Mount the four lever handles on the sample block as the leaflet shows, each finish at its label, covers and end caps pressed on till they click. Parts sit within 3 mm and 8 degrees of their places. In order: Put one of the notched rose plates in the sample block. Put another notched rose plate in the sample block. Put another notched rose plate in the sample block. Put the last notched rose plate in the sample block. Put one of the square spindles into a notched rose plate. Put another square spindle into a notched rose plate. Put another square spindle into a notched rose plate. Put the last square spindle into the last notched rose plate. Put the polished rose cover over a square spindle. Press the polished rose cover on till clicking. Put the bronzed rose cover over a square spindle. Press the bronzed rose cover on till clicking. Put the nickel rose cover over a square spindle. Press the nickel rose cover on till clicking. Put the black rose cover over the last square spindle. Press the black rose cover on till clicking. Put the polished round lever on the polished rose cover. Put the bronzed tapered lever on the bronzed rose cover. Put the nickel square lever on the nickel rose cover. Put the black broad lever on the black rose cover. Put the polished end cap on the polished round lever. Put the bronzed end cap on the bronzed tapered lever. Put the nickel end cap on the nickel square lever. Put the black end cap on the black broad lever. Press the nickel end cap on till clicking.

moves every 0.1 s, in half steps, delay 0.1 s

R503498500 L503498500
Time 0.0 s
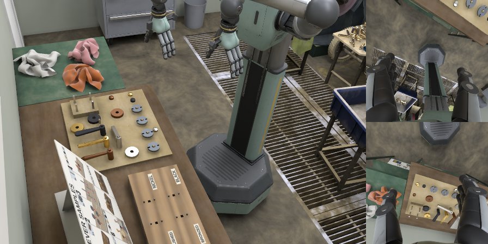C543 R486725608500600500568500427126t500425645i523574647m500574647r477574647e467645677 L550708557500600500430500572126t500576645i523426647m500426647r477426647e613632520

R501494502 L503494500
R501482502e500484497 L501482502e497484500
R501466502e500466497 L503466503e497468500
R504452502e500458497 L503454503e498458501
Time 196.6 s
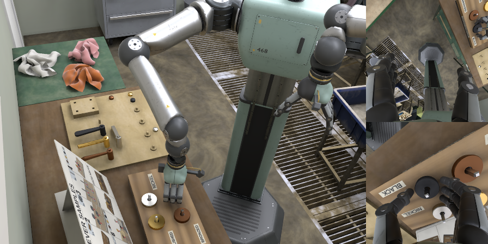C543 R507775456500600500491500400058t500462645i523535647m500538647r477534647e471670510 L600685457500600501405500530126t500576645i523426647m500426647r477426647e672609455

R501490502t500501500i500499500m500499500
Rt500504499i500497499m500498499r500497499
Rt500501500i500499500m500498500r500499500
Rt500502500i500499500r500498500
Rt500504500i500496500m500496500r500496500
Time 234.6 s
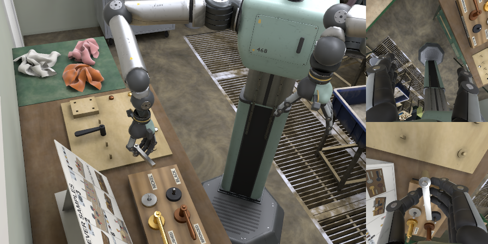C543 R476762489497600495573506568009t500484644i523515646m500511646r477512646e453662555 L599685457500600500405500530126t500576645i523426647m500426647r477426647e672609455

R513488469507416505500
R515486467505416503500
R514488466504416505500
R512488467504416505500
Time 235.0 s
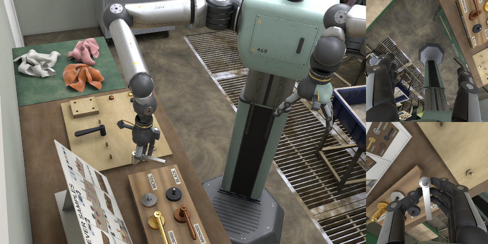C543 R478760481496600497518504598009t500484644i523515646m500511646r477512646e454661545 L599685457500600500405500530126t500576645i523426647m500426647r477426647e672609455

R512488470505418503500
R511488468505418503500
R512490467504416502500e511488460
R511490466504414502500e513484459
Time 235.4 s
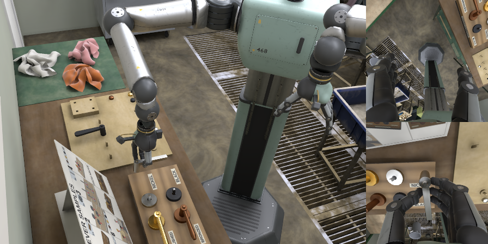C543 R480758474495600498457500590009t500484644i523515646m500511646r477512646e456660537 L599685457500600500405500530126t500576645i523426647m500426647r477426647e672609455

R511490466505416503500
R512490467505416503500
R511490468504416502500
R509490467504416502500
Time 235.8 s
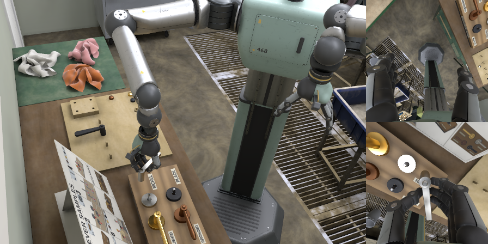C543 R482757466495600498412496547009t500484644i523515646m500511646r477512646e459658529 L599685457500600500405500530126t500576645i523426647m500426647r477426647e672609455

R511492468504416502500
R512494467504418502500
R509498467503440500500t500519491i500486494m500489496
R509502470501464502500e518492465
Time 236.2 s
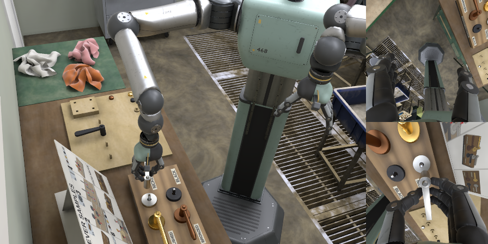C543 R484756459495600498401495485009t500484644i523515646m500511646r477512646e462656522 L599685457500600500405500530126t500576645i523426647m500426647r477426647e672609455

R506510482501482502500
R503514495500494500500
R503512503
R501504504
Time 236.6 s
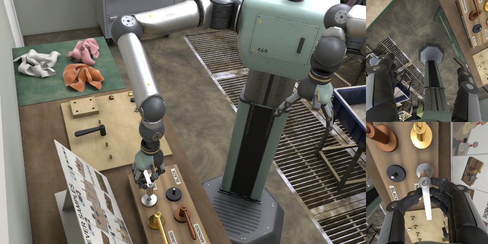C543 R485759454495600499405495468009t500484644i523514646m500511646r477512646e465656517 L600685457500600500405500530126t500576645i523426647m500426647r477426647e672609455

R501500504
hold
hold
R503496500
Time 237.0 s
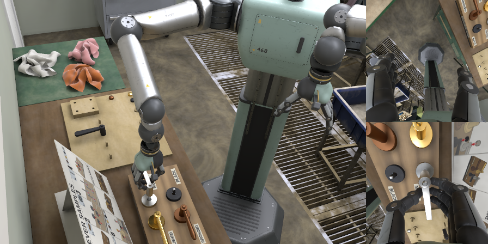C543 R484760454495600498405495468009t500484644i523514646m500511646r477512646e465656517 L599685457500600500405500530126t500576645i523426647m500426647r477426647e672609455

hold
hold
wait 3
R501500504
R501504507502502499500
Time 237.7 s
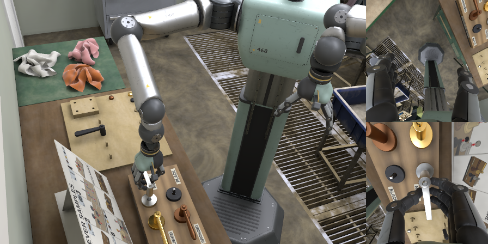C543 R484760454495600498405495468009t500484644i523514646m500511646r477512646e465656517 L599685457500600500405500530126t500576645i523426647m500426647r477426647e672609455

R501504504
R501502502
R503506503
R503510503
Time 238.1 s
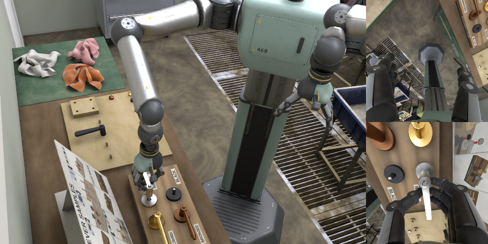C543 R484762455496600499405496469009t500484644i523514646m500511646r477512646e465657517 L599685457500600500405500530126t500576645i523426647m500426647r477426647e672609455

R503506503
hold
hold
R501504502
R501512502
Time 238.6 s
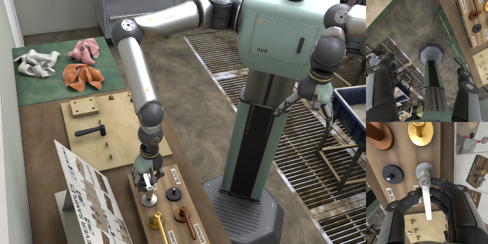C543 R484764455496600499405496469009t500484644i523514646m500511646r477512646e465658517 L599685457500600500405500530126t500576645i523426647m500426647r477426647e672609455

R504514502
R504512502
R503510503
R501504502
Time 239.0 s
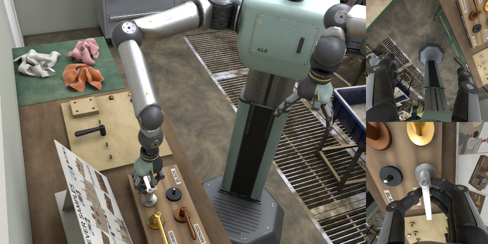C543 R484768455496600499405496469009t500484644i523514646m500511646r477512646e465660516 L599685457500600500405500530126t500576645i523426647m500426647r477426647e672609455

hold
Rt500519492r500486494
hold
hold
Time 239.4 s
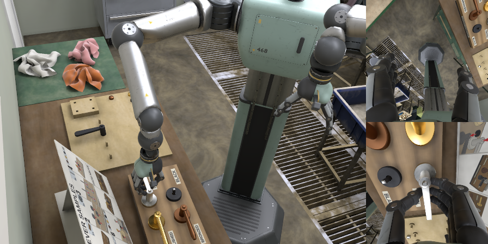C543 R484769455496600499405496469009t500484644i523514646m500511646r477512646e465661516 L599685457500600500405500530126t500576645i523426647m500426647r477426647e672609455

R503498503t500510496i500493497m500494498r500493497
Rt500501500i500500501m500501500r500501500
Rt500500499i500501500
R503498500t500500499i500501500m500501500r500501500
